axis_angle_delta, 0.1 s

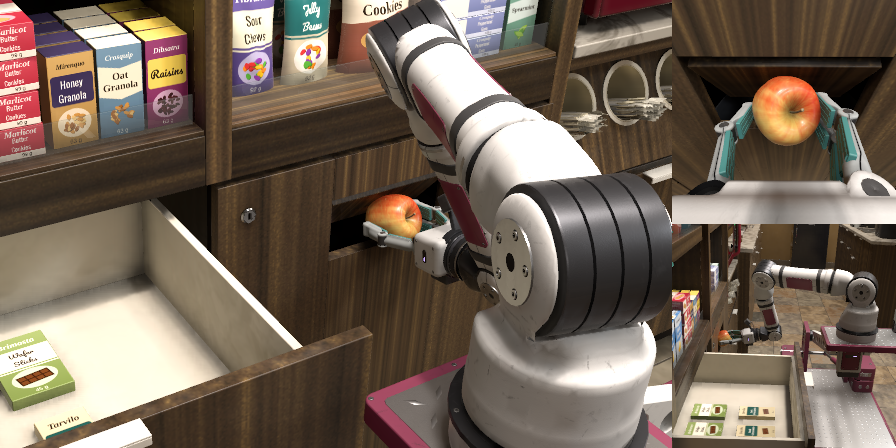R 61 -563 44, 1 -98 -19, -100 -1 0, 73. Camera 890 435 814, -50 -69 -52, -83 56 6

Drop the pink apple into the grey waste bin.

position: 0.0 -2.2 -0.2; rotation: -1.00 -0.08 0.00 1.7; gripper: 6.4
